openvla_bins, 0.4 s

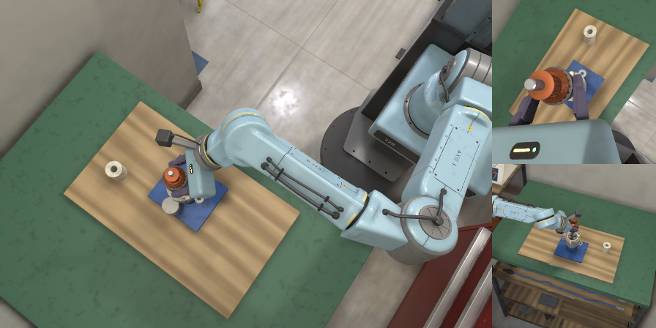R -141 5 794, -74 26 62, -14 -96 24, 49. Base. Camera 975, 0 -24 -97

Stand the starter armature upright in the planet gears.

129 127 137 127 129 130 141 128 128 128
